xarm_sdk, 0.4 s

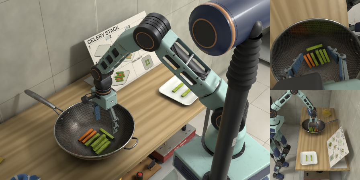R 485 215 81, 0 0 -100, -99 -17 0, 100. Base. Camera -525 738 1204, 64 -43 -64, -56 -83 0
arm.set_servo_cartesian([485.3, 215.3, 81.3, 179.9, 0.2, -80.1])
arm.set_gripper_position(616)
base.move(0.0, 0.0, 0.0)

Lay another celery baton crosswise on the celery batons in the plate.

arm.set_servo_cartesian([487.2, 215.3, 60.5, 179.9, 0.2, -77.2])
